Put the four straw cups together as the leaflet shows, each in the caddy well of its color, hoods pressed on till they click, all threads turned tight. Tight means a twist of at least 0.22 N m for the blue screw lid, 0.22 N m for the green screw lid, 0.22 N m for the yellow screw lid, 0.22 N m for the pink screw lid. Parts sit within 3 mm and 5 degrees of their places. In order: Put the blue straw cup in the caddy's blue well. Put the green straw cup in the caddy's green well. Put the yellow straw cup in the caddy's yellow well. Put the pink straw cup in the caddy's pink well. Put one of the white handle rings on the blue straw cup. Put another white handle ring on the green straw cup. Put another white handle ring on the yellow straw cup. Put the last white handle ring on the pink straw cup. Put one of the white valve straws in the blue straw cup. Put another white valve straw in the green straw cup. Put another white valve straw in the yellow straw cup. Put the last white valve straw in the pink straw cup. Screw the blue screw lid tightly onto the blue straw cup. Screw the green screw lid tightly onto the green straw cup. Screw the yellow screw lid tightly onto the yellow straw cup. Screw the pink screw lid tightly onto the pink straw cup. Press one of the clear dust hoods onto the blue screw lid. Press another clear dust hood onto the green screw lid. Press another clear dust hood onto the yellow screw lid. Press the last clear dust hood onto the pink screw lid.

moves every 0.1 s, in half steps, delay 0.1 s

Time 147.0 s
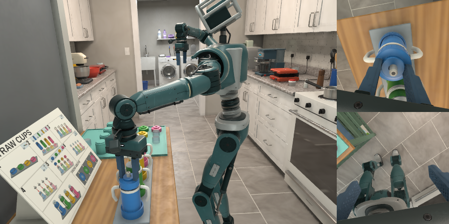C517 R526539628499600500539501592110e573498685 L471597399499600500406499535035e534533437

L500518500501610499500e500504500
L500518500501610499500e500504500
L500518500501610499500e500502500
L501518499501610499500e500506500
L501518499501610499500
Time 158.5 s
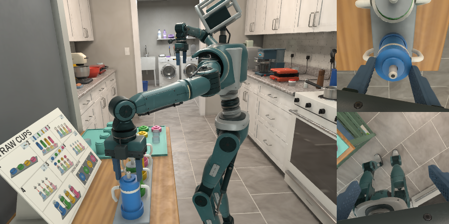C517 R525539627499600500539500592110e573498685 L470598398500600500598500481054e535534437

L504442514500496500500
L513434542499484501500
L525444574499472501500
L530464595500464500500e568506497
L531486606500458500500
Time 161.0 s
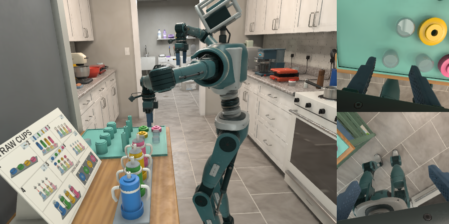C517 R525539627499600500539500592110e573497685 L479604529501600499502501600054e498534455

L468522606501458501500
L466524606503458500500
L464528605501458501500
L462532598501460501500
L468534579501470501500
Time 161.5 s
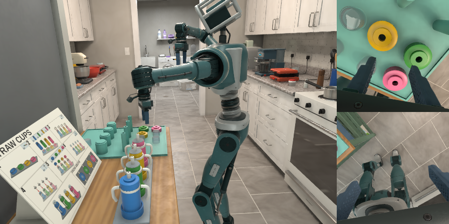C517 R525539627499600500539500592110e573498685 L470610557501600499464501593054e478536482

L477534552501480501500
L488522525501488501500
hold
hold
L499500499
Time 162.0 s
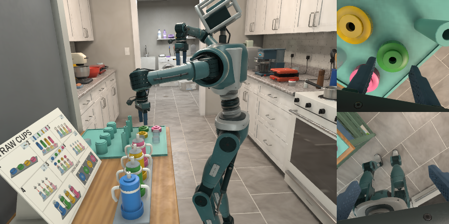C517 R525539627499600500539500592110e573498685 L466616567501600500451500587054e474541495

L499502499e499492501
L499510499
L500516500
L501522499
L500524497
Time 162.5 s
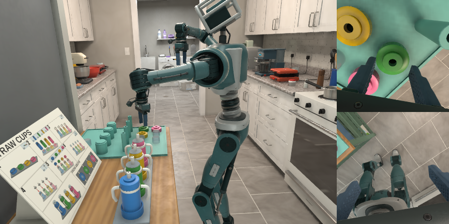C517 R525539627499600500539500592110e573498685 L466618567501600500451500587054e473541495

L499522499
L500514500
L501506501
hold
hold
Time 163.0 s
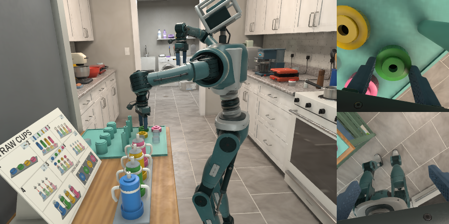C517 R525539627499600500539500592110e573498685 L466622567501600500451500587054e474543496

hold
L500500500500500500465
hold
hold
hold
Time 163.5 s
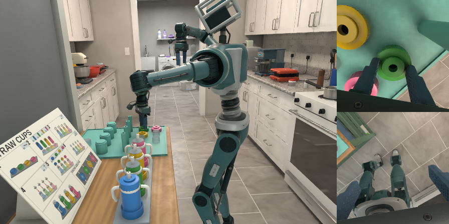C517 R525539627499600500539500592110e573498685 L466622567501600500451500587040e474543496

hold
hold
hold
hold
L498468496
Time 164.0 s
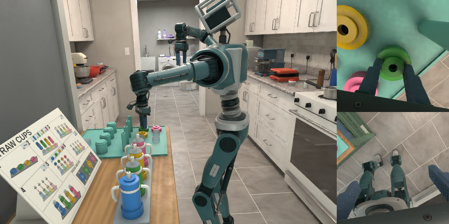C517 R525539627499600500539500592110e573498685 L466622567501600500451500587035e474543496

L501436487500494500500
L501416463500484500500
L503414438499472499500
L502424415500462497500
L504440401501456499500
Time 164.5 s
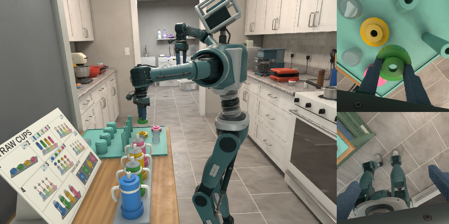C517 R525540627499600500539500592110e573498685 L466604557500600500439500579035e476536486

L505454391500452500500
L504462388499450499500e566482409
L504468385499448499500
L504472382499446499500
L504476382499446499500
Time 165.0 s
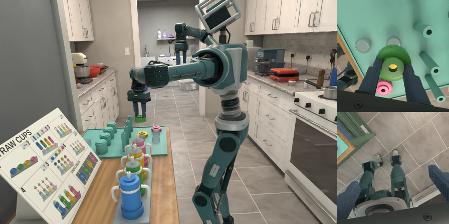C517 R525539627499600500539501592110e573498685 L467594531501600501413500549035e492531460

L504476382500448500500
L506476384500448500500
L506474384499448499500
L506474384499448499500
L503476384499448499500
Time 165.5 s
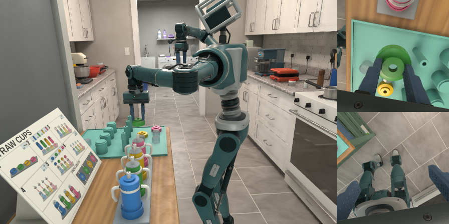C517 R525539627499600500539501592110e573498685 L468586497501600502400501497035e517533443

L504476382497448500500e571516481
L506476384497448500500e566516484
L506476386500448500500e555514490
L504476385500448500500e544510494
L504476385500450500500e537506495
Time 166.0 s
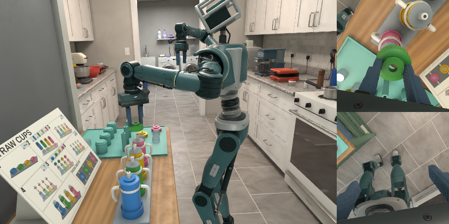C517 R525539627499600500539501592110e573498685 L469580466500600502413501450035e536536437

L506480384499448499500e527504497
L506488384499448499500e517504499
L504498385497448500500
L503520389497450500500
L504542401497456500500
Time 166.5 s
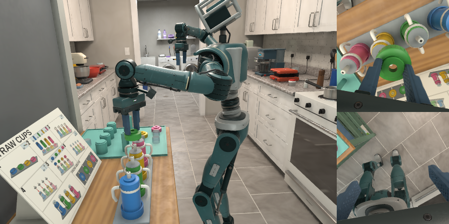C517 R525539627499600500539500592110e573497685 L470577435500600502446501416035e543538436

L502560432497470500500
L500562465499484501500e503506500
L498540487e500510500
hold
hold
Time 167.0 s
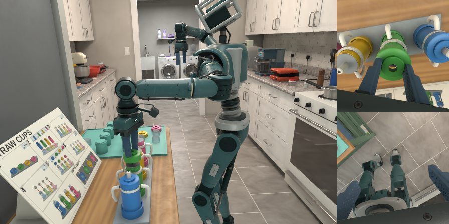C517 R525540627499600500539500592110e573498685 L470589422500600502464501407035e544538436

hold
L499508501
L499516501
L500520500
L500520500
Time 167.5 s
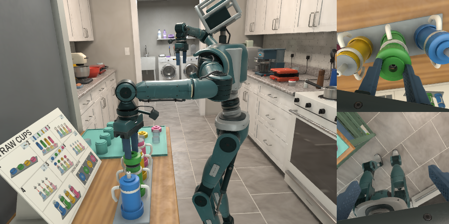C517 R525539627499600500539500592110e573498685 L470591422499600501464501407035e544538436

L500518500
L500516500
L500514500
L500514500
hold
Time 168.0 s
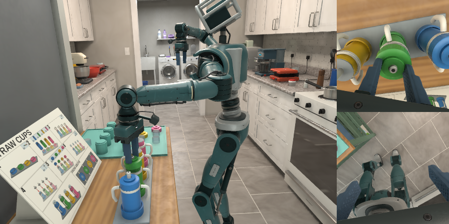C517 R525540628499600500539500592110e573498685 L470596422499600501464501407035e544538436

hold
L500502500499500499500
hold
L500502500500502500500
L500510500500514500500
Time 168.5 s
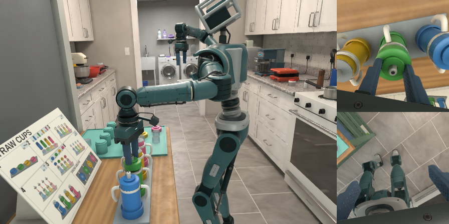C517 R525540628499600500539500592110e573498685 L470596422499600501464501407035e544538436

L500518500500532500500
L500520500500564500500e497506500
L500520500500592497500e501506501
L500518500500604497500e497504500
L500518500501608499500e500498500
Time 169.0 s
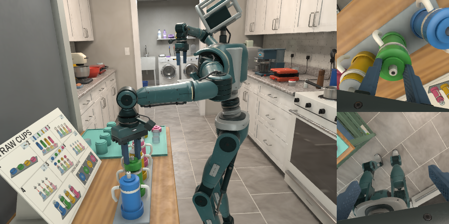C517 R526540628499600500539501592110e573498685 L470596422499600501422500438035e544539436

L500518500501608499500e500500500
L500518500501608499500e500498500
L500518500501608499500
L500518500501608499500e500498500
L500518500501608499500e500502500
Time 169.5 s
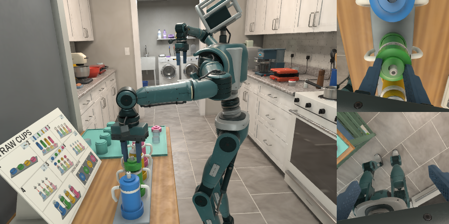C517 R526540628499600500539501592110e573498685 L470596422500600501405500530035e544538436

L500518500500610500500e503502500
L499518501500608500500
L499518499501608499500e497502500
L499518499501608499500e497504500
L500518500501606499500
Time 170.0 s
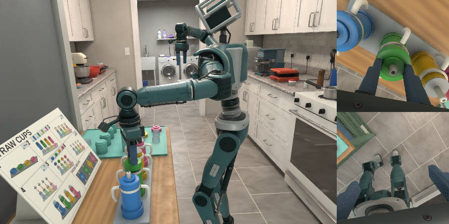C517 R526540628499600500539501592110e573498685 L470597422500600500473500596035e544538436

L500518500501608499500
L500518500501608499500e500502500
L497518500500608497500e497504500
L497518500500608500500e500504500
L500518500500608500500e506500500
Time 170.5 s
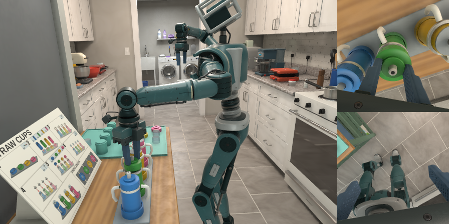C517 R526540628499600500539501592110e573498685 L470597422500600500564500576035e544537436

L499518499501608499500e500498500
L499518499501608499500
L500518500500608500500e503500500
L499518501500608500500e503500500
L497518500500608500500e500502500
